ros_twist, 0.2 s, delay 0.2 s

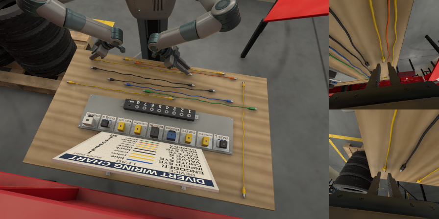R 371 -350 903, -15 -69 -71, 98 -21 0, 25. L 482 207 904, 13 70 -71, -98 18 0, 25. Base. Camera 1111 37 1773, -40 3 -92, 2 100 2

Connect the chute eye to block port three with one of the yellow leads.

right_twist: {linear: {x: -0.006, y: 0.003, z: -0.035}, angular: {x: -0.04, y: 0.00, z: 0.13}}
right_gripper: {position: 0.025}
left_twist: {linear: {x: 0.004, y: 0.000, z: -0.031}, angular: {x: 0.00, y: 0.00, z: -0.18}}
left_gripper: {position: 0.021}
cmd_vel: {linear: {x: 0.000, y: 0.000}, angular: {z: 0.00}}
